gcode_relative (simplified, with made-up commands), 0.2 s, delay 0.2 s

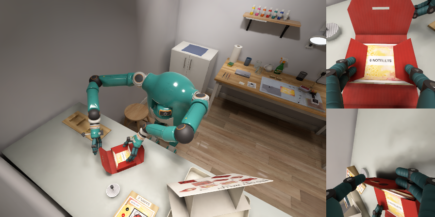R 578 -204 87, 53 45 -71, -54 -46 -70, 59, tips 0 -39 137, 12 37 138, -12 38 138. L 463 -66 44, 56 -35 -75, -58 -81 -5, 103, tips 0 61 145, 12 -60 146, -12 -60 147. Base. Camera 857 366 981, -66 -32 -68, -50 86 7

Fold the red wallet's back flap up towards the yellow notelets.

T1 G91 G1 X-5.3 Y3.7 Z-17.8 A0.0 B0.0 C0.0 S59.3
T2 G91 G1 X-0.2 Y-0.3 Z0.0 A0.0 B0.1 C0.0 S101.4
